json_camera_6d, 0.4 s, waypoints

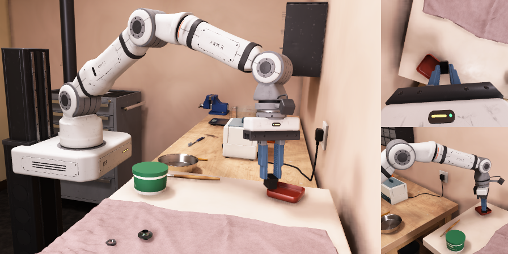R 174 100 734, 0 100 6, -98 1 -19, 21. Camera 311, 3 -98 -22
{"arm": {"position": [0.174, 0.100, 0.734], "rotation": [0.190, 0.063, -0.980, -0.982, 0.010, -0.190], "gripper": 0.021}}

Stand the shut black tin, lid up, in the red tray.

{"arm": {"position": [0.211, 0.098, 0.752], "rotation": [0.188, 0.065, -0.980, -0.982, 0.019, -0.187], "gripper": 0.012}}
